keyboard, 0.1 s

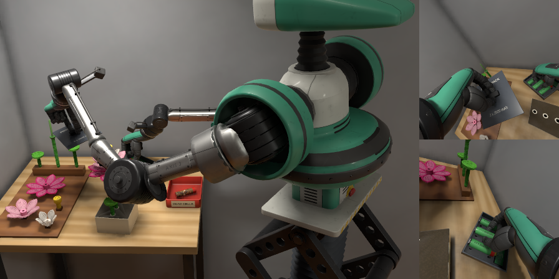R -283 771 1309, -15 97 -17, -77 -1 64, 5, tips 15 32 124, 16 60 125, 7 45 63, -10 42 56, -22 42 51. L -397 560 1159, 10 98 15, 64 5 -76, 10, tips 15 -32 125, 24 -56 126, 6 -57 125, -10 -43 57, -22 -41 52. Base. Camera 800, -1 46 89, 100 2 0

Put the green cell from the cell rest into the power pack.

R> f3 k1 j1 x5 L> x10
